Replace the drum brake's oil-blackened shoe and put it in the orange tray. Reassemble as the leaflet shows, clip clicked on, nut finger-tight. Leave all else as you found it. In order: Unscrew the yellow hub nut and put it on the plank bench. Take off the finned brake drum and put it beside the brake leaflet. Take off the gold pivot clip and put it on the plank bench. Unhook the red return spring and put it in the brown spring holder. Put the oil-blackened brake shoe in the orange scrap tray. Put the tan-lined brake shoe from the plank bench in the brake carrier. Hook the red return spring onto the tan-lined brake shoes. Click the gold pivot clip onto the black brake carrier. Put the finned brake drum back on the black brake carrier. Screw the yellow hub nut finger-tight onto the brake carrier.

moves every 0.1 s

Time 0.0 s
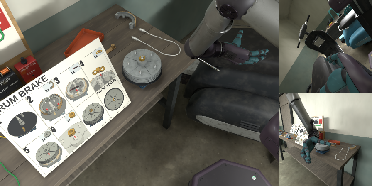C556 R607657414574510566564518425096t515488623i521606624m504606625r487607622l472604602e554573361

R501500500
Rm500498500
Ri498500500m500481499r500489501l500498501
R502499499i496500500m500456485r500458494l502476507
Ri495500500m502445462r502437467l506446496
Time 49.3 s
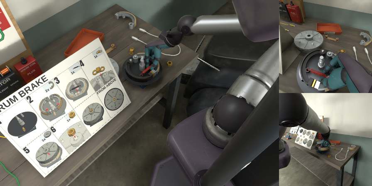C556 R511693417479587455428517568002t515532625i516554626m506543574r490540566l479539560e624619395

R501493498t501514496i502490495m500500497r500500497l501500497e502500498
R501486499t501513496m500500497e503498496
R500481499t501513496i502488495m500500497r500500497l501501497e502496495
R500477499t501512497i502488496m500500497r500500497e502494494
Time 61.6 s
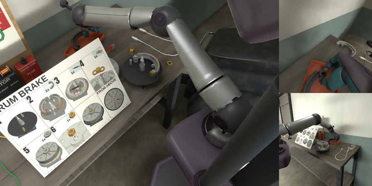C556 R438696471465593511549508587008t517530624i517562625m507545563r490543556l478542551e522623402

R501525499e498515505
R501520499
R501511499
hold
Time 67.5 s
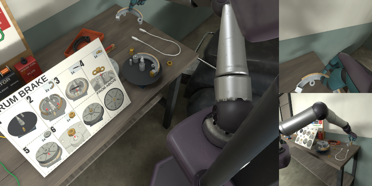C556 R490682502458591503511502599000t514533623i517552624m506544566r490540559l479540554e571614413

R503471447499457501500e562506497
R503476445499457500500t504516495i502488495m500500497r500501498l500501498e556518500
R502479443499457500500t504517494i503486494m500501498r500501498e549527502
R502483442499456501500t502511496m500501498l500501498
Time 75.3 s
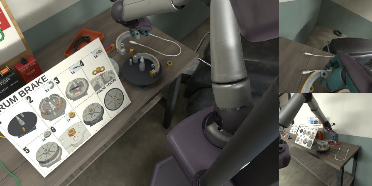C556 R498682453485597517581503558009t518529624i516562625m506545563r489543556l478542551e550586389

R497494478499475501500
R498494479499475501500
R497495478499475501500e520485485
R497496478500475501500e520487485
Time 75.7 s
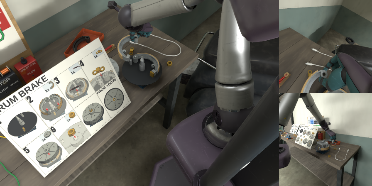C556 R497680446480597511561504579009t518529624i516562625m506545563r489543556l478542551e556580382

R497497478499474501500
R497497478499474501500t500528489i504476490r500501500
R497497479499474501500
R497498478499475500500
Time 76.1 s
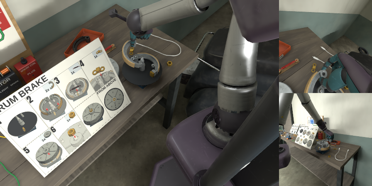C556 R495679438477597504535504594008t515530624i522561625m506545563r490543556l478542551e562576377

R497500478500475500500
R496500478500475500500t506527490i497476489
R497501478499474501500t510526490i497476489
R496502479499474501500e515496495
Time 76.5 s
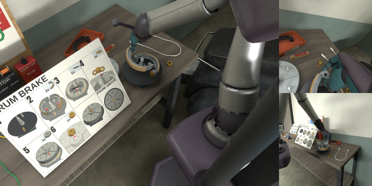C556 R493680431477597497507505600008t513530624i516561625m506545563r490543556l478542551e566573372

R497504479499475500500t512527490i502476490e515499499
R497506481499476500500t507528489i504478491
R497507485499479500500
R498507489499484501500t499526489i504477490
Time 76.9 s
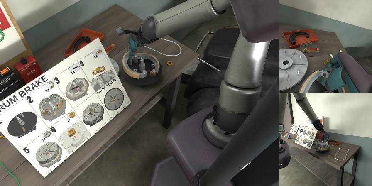C556 R492682425479597490480505598007t521531624i515561625m506545563r490543556l478542551e570573372

R500505494499490501500
hold
R501500499
hold
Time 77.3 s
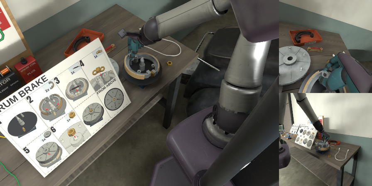C556 R492683424479597489474506596007t519531624i516561625m506545563r490543556l478542551e571573373

R500499500500500500500
hold
R501499499
R501500499500499498500
R499500499499496497500t500526490
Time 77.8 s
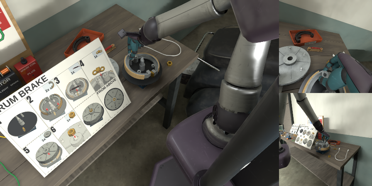C556 R492683424480597489473506596007t519531624i516561625m506545563r490543556l478542551e571573373

R497501500498493495500
R497502500497491494500
R497502499498492495500
R499503499
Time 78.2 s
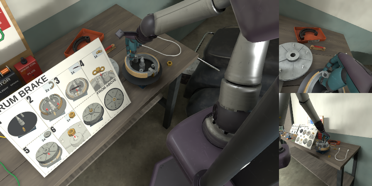C556 R491684424487598485465510593008t517530624i516561625m506545563r490543556l478542551e573576378

R500504499
R501506499
R501509499
R501511499
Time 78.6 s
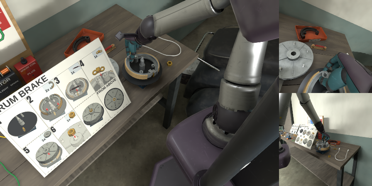C556 R490687424488598485465510593008t517530624i516561625m506545563r490543556l478542551e572577379

R501513499
R501514499t500526489
R501513499499499500500
R501511499500497500500
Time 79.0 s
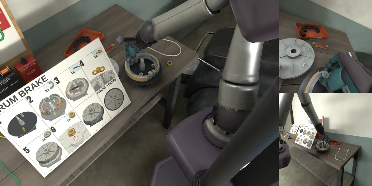C556 R490691424488598484464510593007t517531624i516562625m506545563r490543556l478542551e569578381

R502507500500494500500
R502503500500491500500
R502501500500491500500
R502500500500493500500
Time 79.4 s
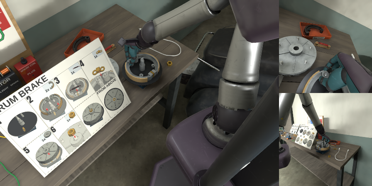C556 R490693424489598483456510589007t518531624i516562625m506545563r490543556l478542551e571579384

hold
R502499500
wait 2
R501499500
hold
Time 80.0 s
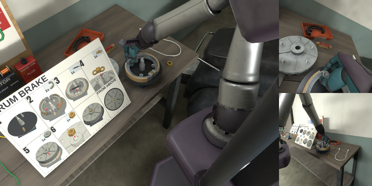C556 R490693423489598483454510588006t517532623i516561625m506545563r490543556l478542551e571580384

hold
hold
R501499500
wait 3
Rt500523491
R503499500t500511496i502489496
R504500501499500501500t500499500i500501500
Rt500498500i500502500
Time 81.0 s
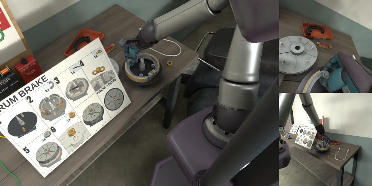C556 R490693423489598483454510588009t517530624i516563625m506545563r490543556l478542551e571580384

R503498501500500500500t500496500i500504500
R502489500t499494500i500506500m500499503r500498502l500499502
R500479501t498493500i499507500m500500506r500498504l501498503
R491475512498497502500t499496501i499504501m500500506r500498507l501498506
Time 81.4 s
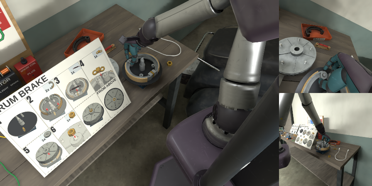C556 R490689424489598483454510588018t516524624i516570625m506544567r490541559l478540553e573579383

R481477525495494504500m500500506l500500504
R471486539492491507500m500499505r500500502l500500503e525548554
R465494547491489508500m500500502r500500502l500500502e519563563
R462502551491489509500t499501500m500500502r500500502e509573563
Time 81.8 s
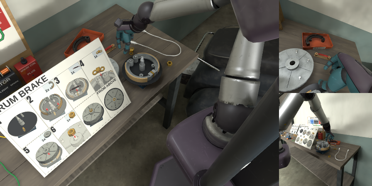C556 R481685436485595474445514582019t516523624i515570626m506544572r490541563l478540558e580591396

R462508551491489508500m500500502e497577557
R464515547491489508500r500500502l501500501
R469520542492490507500
R476525533493492506500
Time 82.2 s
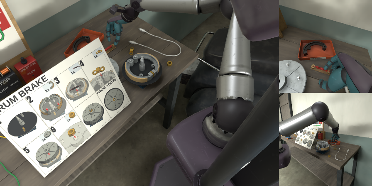C556 R469689452481590462434517573018t515524624i515570626m507544574r490541566l479540559e578616414

R483526523494494505500l500499501
R490524513495495503500
R496520507497496502500
R498512503
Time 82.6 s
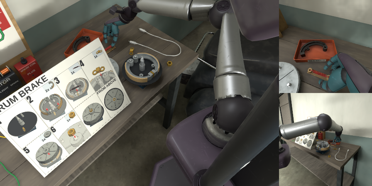C556 R465697457480587456429518568018t515524624i515570626m507544574r490541566l478539560e573630419

hold
R500501499500500501500
hold
hold
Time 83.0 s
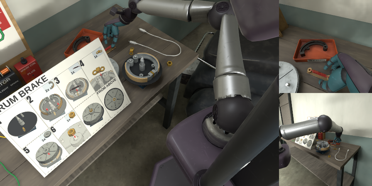C556 R465698457479587456428517568018t515524624i515570626m507544574r490541566l478539560e573632419

hold
R501504500501500501500t500505500i499494500
R501509501501500502500
R501513501t500505500i500493500
R501513501t500505500i501493500
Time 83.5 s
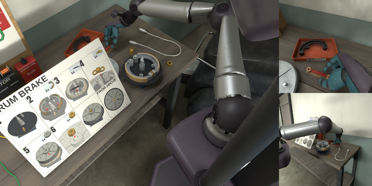C556 R465701457478587456428516568010t515529624i515564626m507544574r490541566l478539560e574633420

Rt500504500i501493500
R500504499t500504500i501493500
Rt500505500i501493500
Rt500505500i501493499
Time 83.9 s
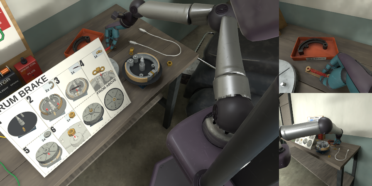C556 R465703457478587456428516568002t515533625i516556627m507544574r490541566l478539560e574634420

Rt500501500i500496499
Rt500505498i501493497m500500499r500500499l500500499
Rt501510496i502489496m500500497r500500497l501500497
R501498499t501513496i502488495
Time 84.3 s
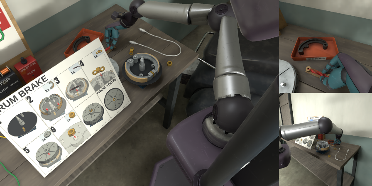C556 R465703457478587456428516568001t515534624i516555626m507544572r490541564l479539558e574634420

R501491499t501512496m500500497r500500497l501501497
R501483499i502488496m500500497r500500497l501501497e501495499
R503473498m500500497e504488497
R506466496500501500500i502487496m500500497r500500497l500500498e507484496
